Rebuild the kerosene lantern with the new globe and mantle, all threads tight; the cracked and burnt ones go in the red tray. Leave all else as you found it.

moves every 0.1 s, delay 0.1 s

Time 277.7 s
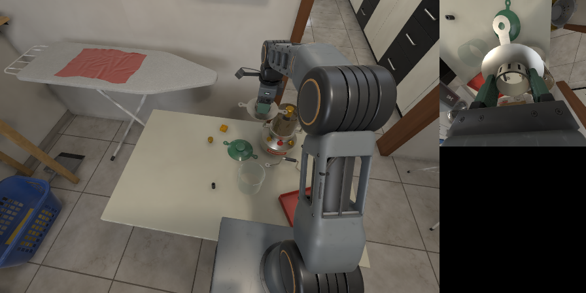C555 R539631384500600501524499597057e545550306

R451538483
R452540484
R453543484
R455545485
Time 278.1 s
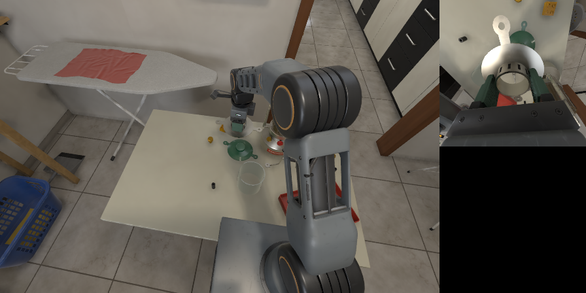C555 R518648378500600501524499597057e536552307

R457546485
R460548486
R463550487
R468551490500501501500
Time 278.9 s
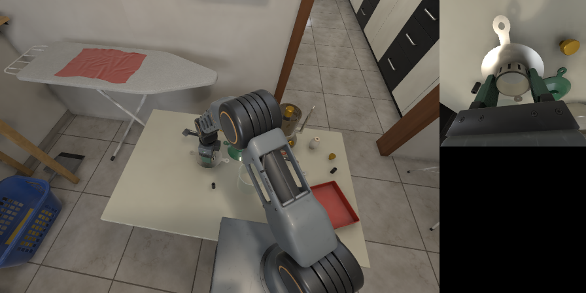C555 R490688368499600500525500597057e517573318

R500520500
R501511500
R500506500
R500503500
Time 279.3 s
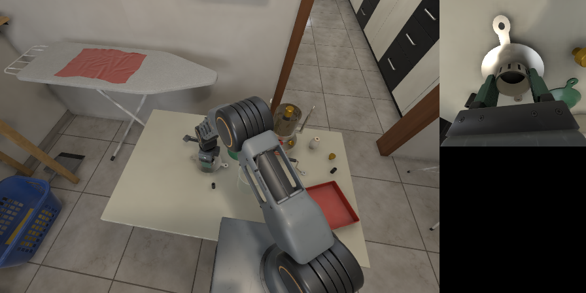C555 R490696368499600501525500597057e515580321

hold
hold
R501500500500500500513
hold
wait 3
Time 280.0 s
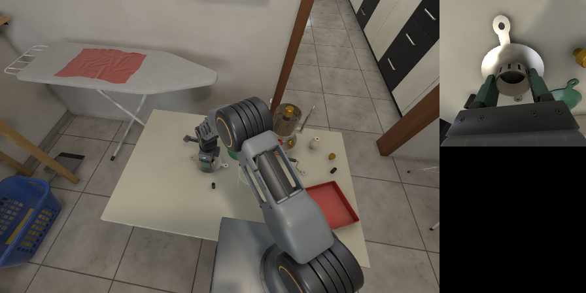C555 R490696368499600501525500597061e515580321

hold
hold
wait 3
R500487500
R500474500500500500460
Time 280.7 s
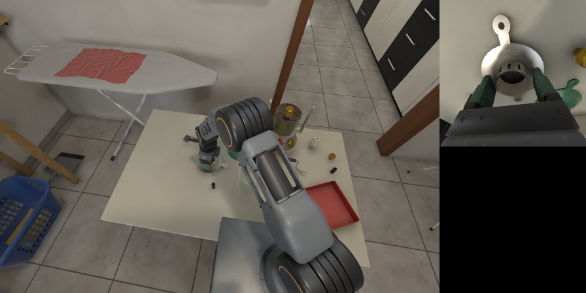C555 R490696368499600500525500597070e515580321

R504466501500500500460
R511466502500500500460
R522463505500499500500
R532460506500499500460
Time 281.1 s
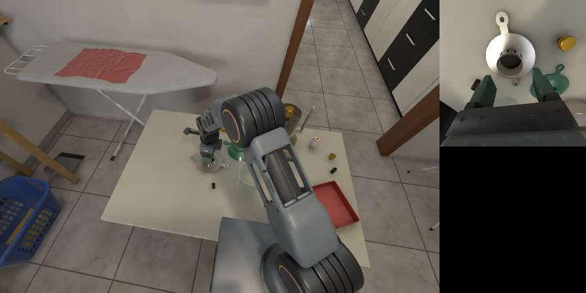C555 R493682369499600501525499597064e518571317

R541459508500500500462
R547460509
R550462510499500499500
R551464510
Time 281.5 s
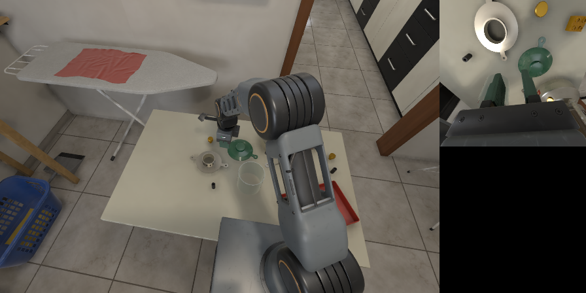C555 R511665372499600501525499597028e529559313

R553465510
R555467511500499500500
R556469511
R556471511
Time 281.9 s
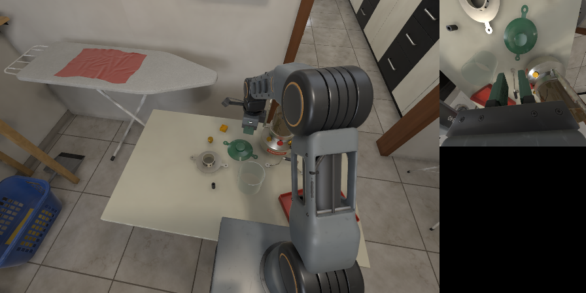C555 R533650376499600501524500597022e540552308

R556473511
R557477512
R554483511500499499500
R547490509
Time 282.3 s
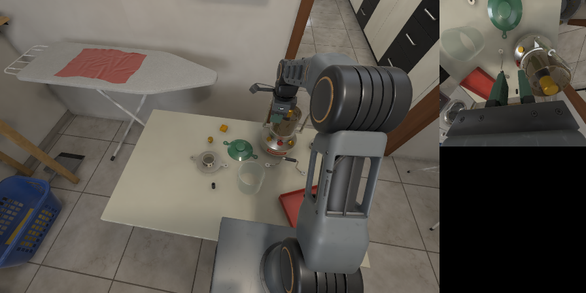C555 R557639381499600501523500597022e550550306

R532499507
R518508504
R507513502
R502514500
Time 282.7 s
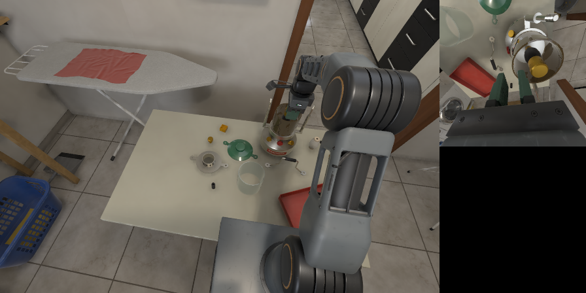C555 R569640383500600500523500597022e556552308

R500512500
R500507500
R500503500
hold
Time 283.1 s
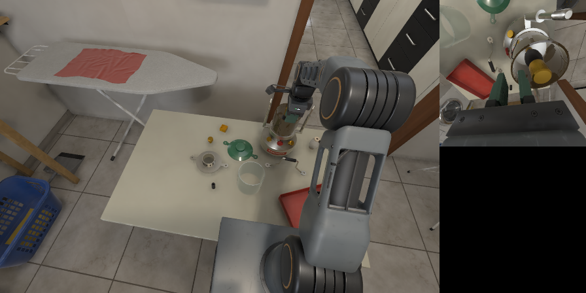C555 R570644383500600500523500597022e557554310

hold
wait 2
R499507500
R499515501
R499520501
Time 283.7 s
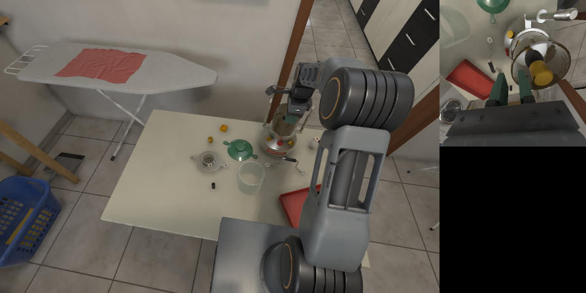C555 R569646383500600500523500597022e557554310

R499518500
R500515499
R500510500
R500507500
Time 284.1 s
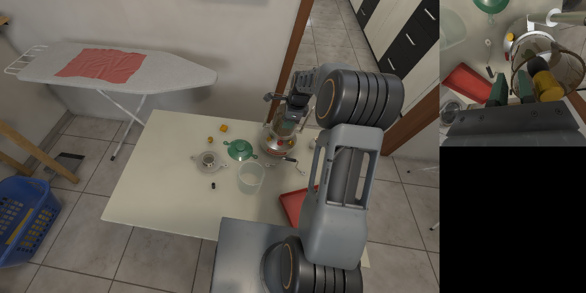C555 R569653383500600500523500597022e557557313

R500504500
R500502500
hold
R500500500500500500494
hold
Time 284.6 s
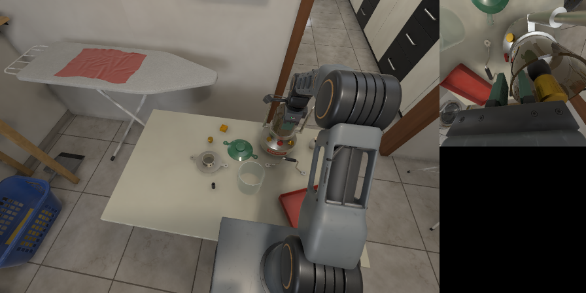C555 R569655383500600500523500597022e557558314

hold
hold
hold
R500500500500500500495
hold
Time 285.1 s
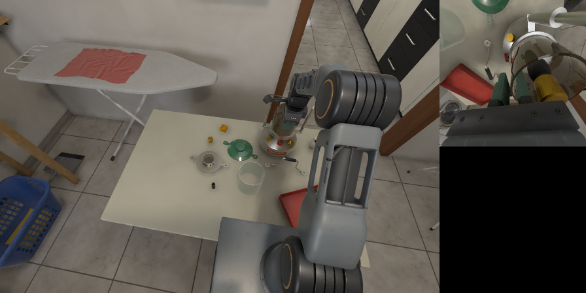C555 R569655383500600500523500597012e557558314

R500500500500500500497
hold
R500500500500500500497
hold
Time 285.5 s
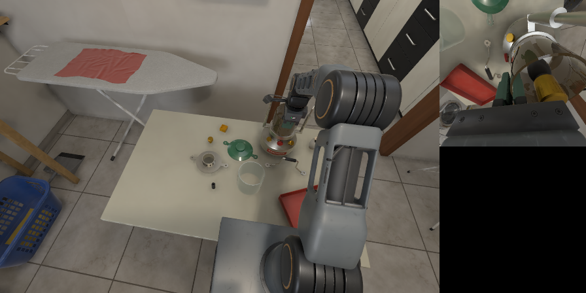C555 R569655383500600500523500597006e557558314

hold
R500500500500500500504
hold
hold
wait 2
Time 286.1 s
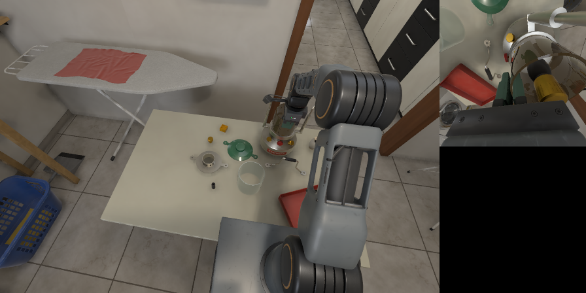C555 R569655383500600501523499597006e557558314

hold
R500490500
R500478500
R500460501
R500447500
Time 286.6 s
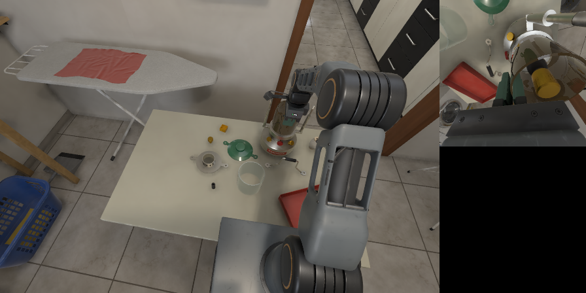C555 R569649383500600500523500597006e557556312

R500439500
R501439500500501500500
R501448499500505500500
R501459497500509500500
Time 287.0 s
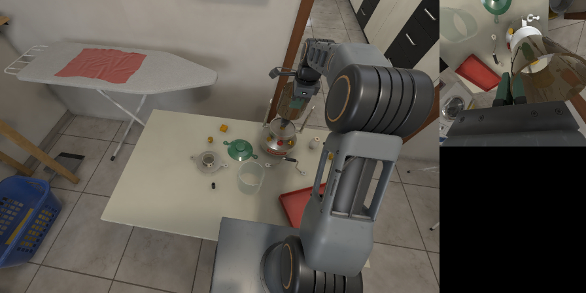C555 R569624383500600500524500597006e556549304

R501470494501514500500
R502477491501518500500
R502484486500523500500
R503487483500527500500
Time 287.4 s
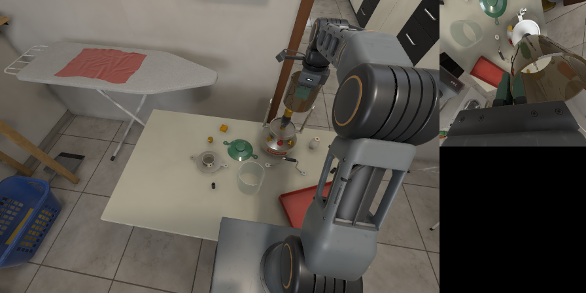C555 R570612380500600501545499589006e555545299

R503493478500529500500
R504498475500529500500
R504505471500530500500
R505511469500531500500
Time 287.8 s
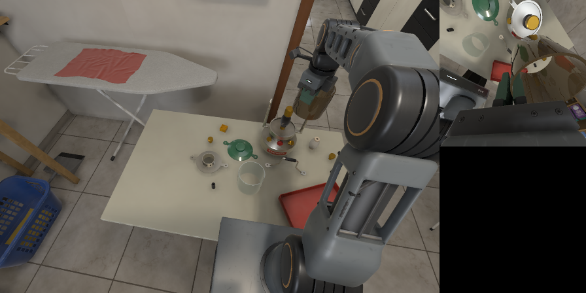C555 R571611370500600501578500563006e555541291

R505517466500531500500
R505522465500531500500
R506527464500532499500
R506530464500532499500
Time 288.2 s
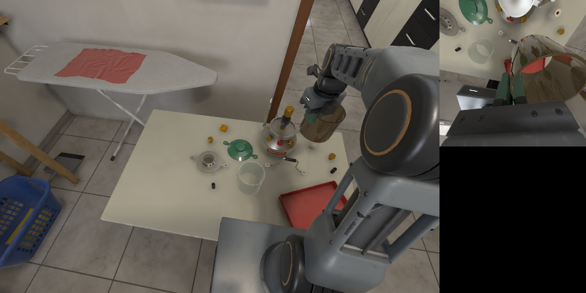C555 R573619356499600501598500521006e554537281

R506534464500531500500
R505537465500531500500
R505539467499531500500
R505540468499531500500
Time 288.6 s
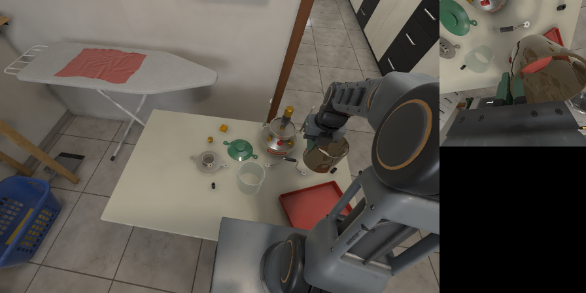C555 R576634341500600501597501476006e554535276

R505542470500531499500
R504542474500531499500
R503539479499529500500
R502537482499527500500
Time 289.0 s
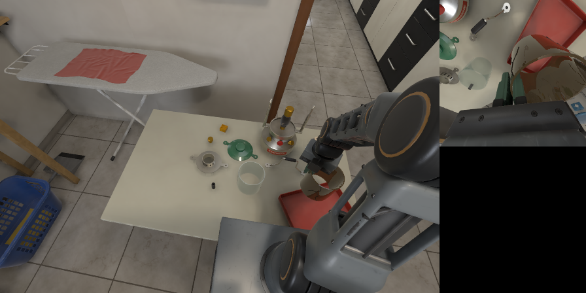C555 R577652330500600501576501435006e556536279

R502533487500521499500
R501530490500516499500
R501524494500510500500
R501517497
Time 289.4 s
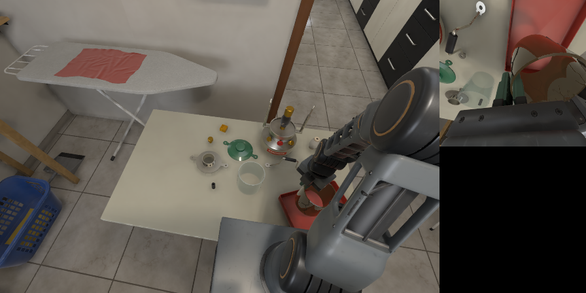C555 R578666324500600501555501416006e562540288

R500510499499501500500
R500506500
hold
hold
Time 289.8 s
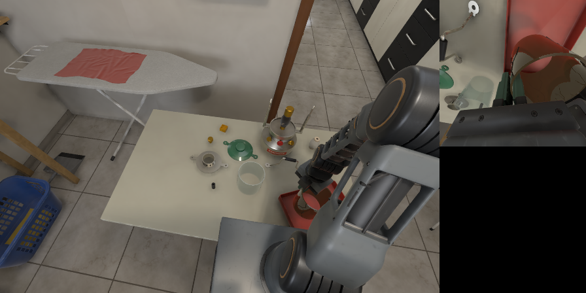C555 R578671324500600501553500415006e564543293

hold
hold
hold
R502507499
R503515498
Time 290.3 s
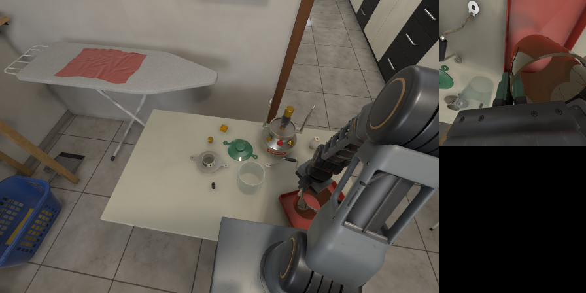C555 R578671324500600501553501415006e564543293

R503520499
R501520499
R500517499
R500512500
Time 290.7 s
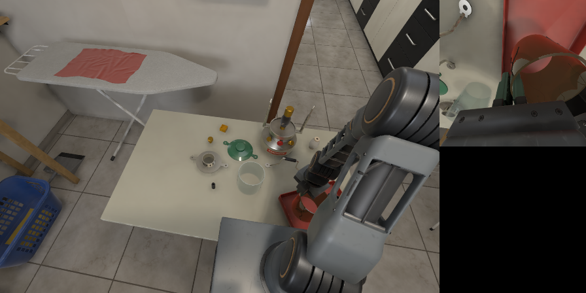C555 R579679323500600500553500415006e568548299

R500507500
R500504500
hold
hold
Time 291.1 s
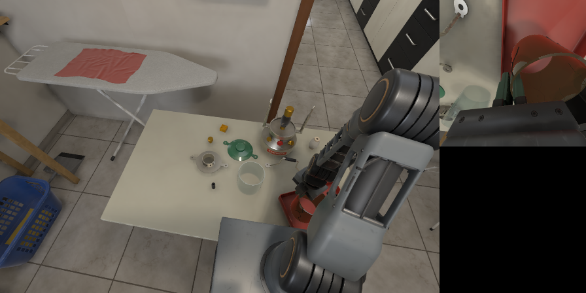C555 R579682324500600501553500415006e569551302

hold
R500499500
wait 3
R500500500500500500516
hold
hold
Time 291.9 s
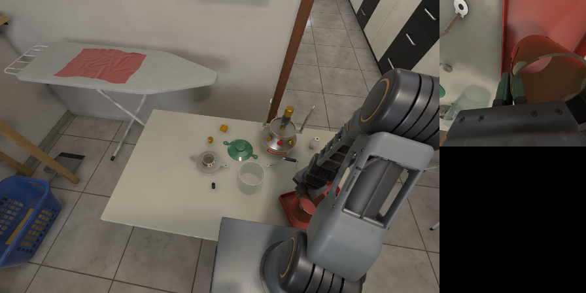C555 R579682324500600501553501415006e569551302

hold
hold
hold
hold
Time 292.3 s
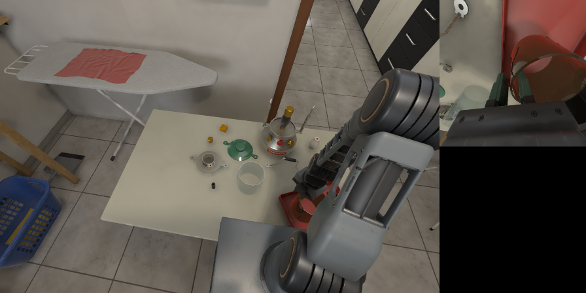C555 R579682324500600501553500415022e569551302

hold
R500494500
R500486500
R500477499
R500472500500501500520
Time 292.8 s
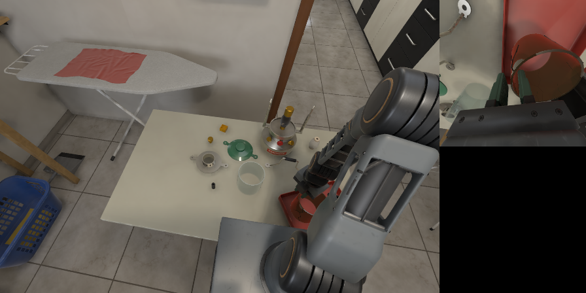C555 R579678324500600501553501415022e568549300

R500469505500507500500
R499469512500515500500
R498467524500526500500
R496465535500535500500
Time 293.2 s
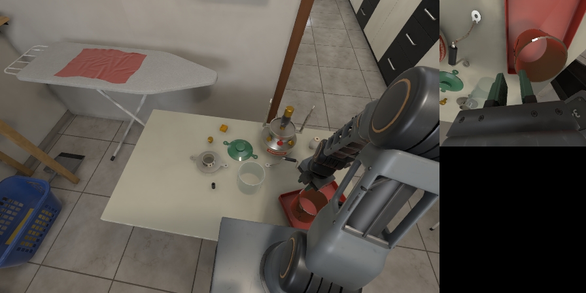C555 R579665327500600501539501408030e563542290

R495465546500539500500
R495467554500540500500
R494471559500539500500
R494474561500537500500
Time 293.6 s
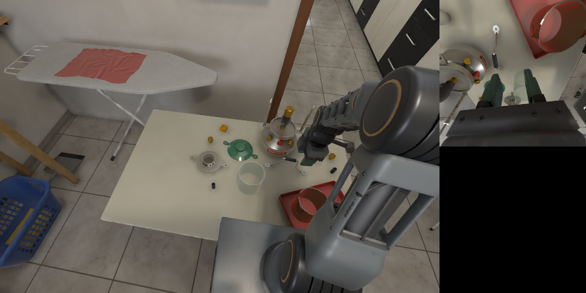C555 R577650347500600501485501401042e559540289

R493477562500537500500
R494479562500538500500
R494482562500540500500
R494486560501541500500
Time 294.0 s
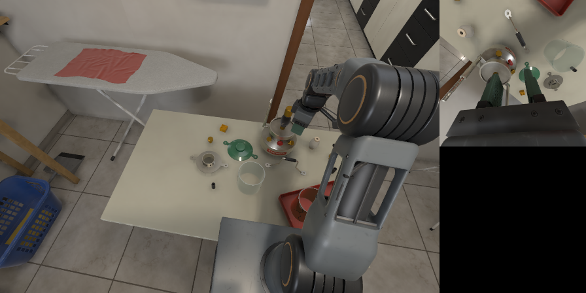C555 R574641373500600500435500424042e558547300

R495491550501539500500
R496496538501534500500
R498500525501526500500
R499502516501518500500
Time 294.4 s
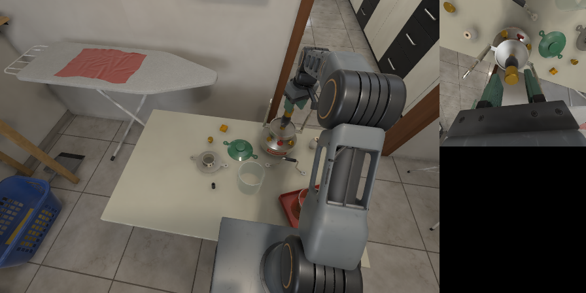C555 R572637392500600500406500467042e558557313

R500503508501510500500
R500504504500504500500
hold
hold
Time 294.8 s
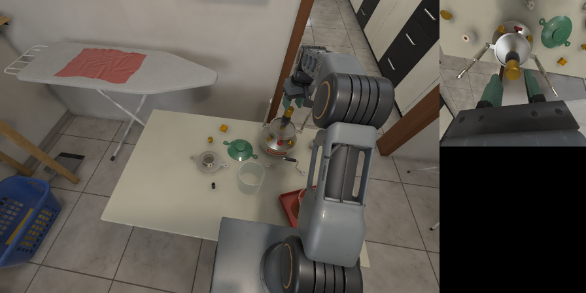C555 R572639395500600500402500479042e558561316

hold
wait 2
R500507500
R500514500
R500516500
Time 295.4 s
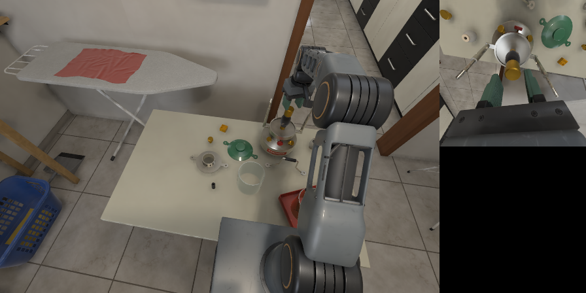C555 R572640395500600500402500479042e558562317

R500512500
R500508499
R500505500
R500503500
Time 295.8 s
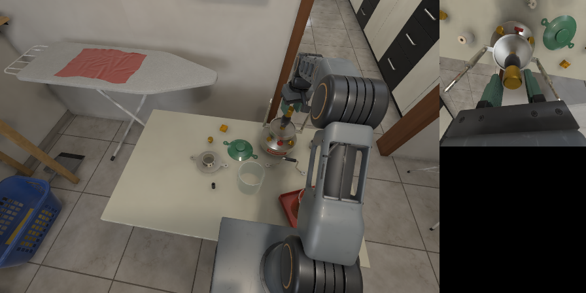C555 R572645395500600500402500479042e559563318

hold
hold
R500499500501501500460
R500499500501501500460
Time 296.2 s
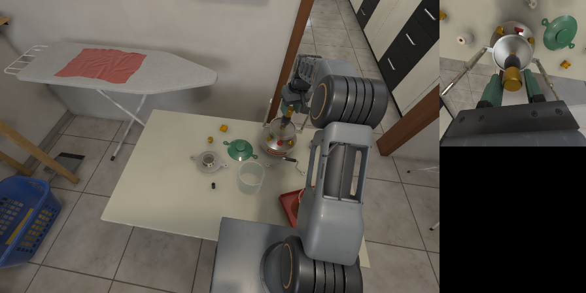C555 R572646395500600500402500479042e559564318

R500500500500500500460
hold
hold
R500499500500500500467
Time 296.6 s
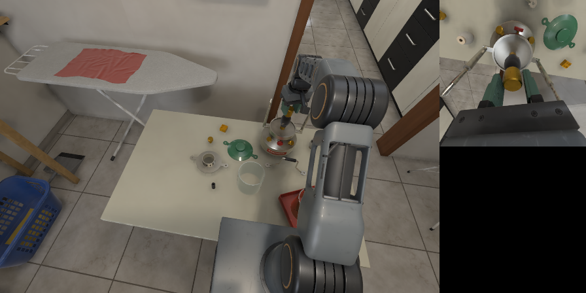C555 R572646395500600501402500480033e558563318

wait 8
R500500500
R500501500500496500500
R500502500500477500500
R500502500500455500500
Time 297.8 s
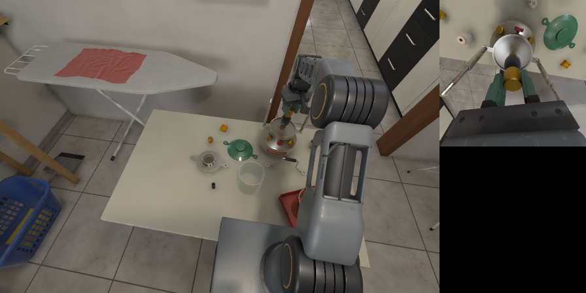C555 R572646395500600501402500478031e559564318

R500502500500443500500
R499502500500441500500
R499501500500441500500
R499500499500441500500
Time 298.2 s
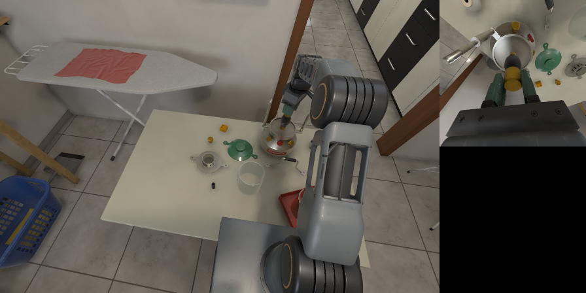C555 R572646395500600501441501419031e558564318

R499499499500441500500
R499498499500441500500
R499498499500441500500
R499498499500441501500
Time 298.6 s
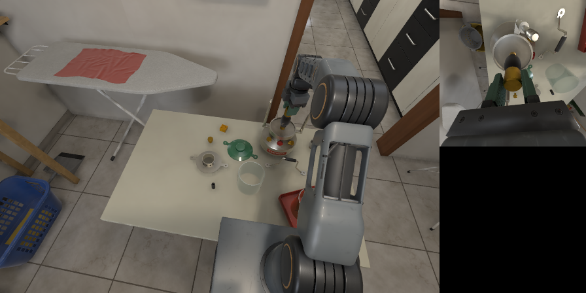C555 R572646395500600501523501403031e558563318

R499498499500441501500
R500498499500442500500
R500498499500442500500
R500498499500442501500
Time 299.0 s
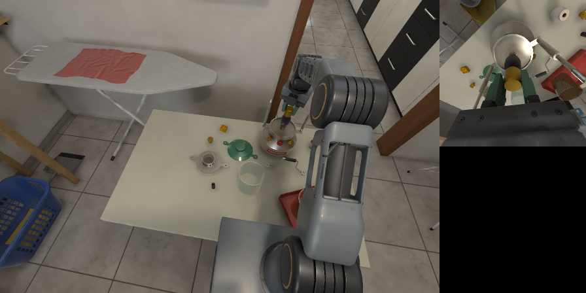C555 R572646395500600501588500453031e558563318

R500498499500442501500
R500498499500441500500
R500498499500441500500
R500498499500441501500
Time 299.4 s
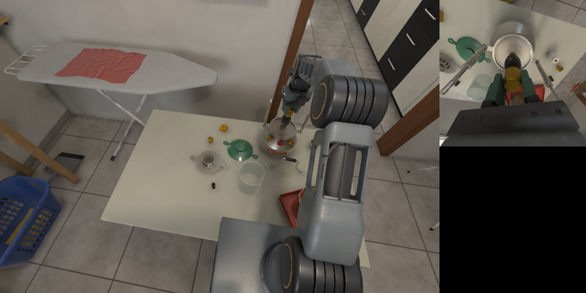C555 R572646395500600501594500535031e558563318

R500498499500442501500
R500498499500441500500
R500498499500441500500
R500498499500442500500
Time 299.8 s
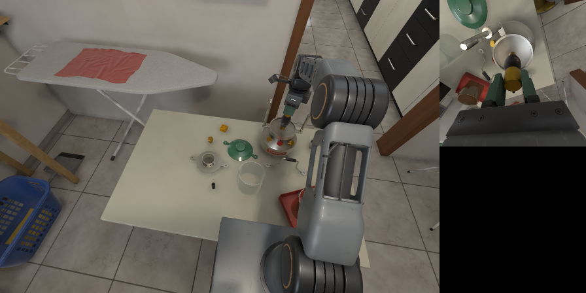C555 R572646395500600501535499594031e558563318

R500498499500442500500
R500498499500442500500
R500498499500442500500
R500498499500445500500
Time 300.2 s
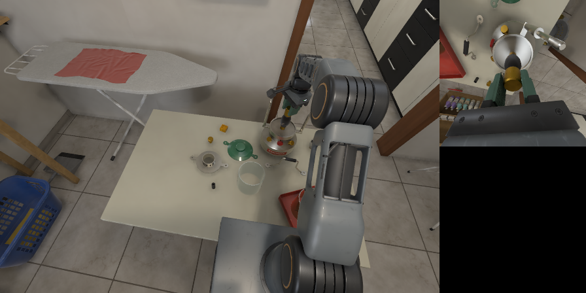C555 R572646395500600501454499589031e558563318

R500498500500465500500
R500498500500486500500
hold
hold
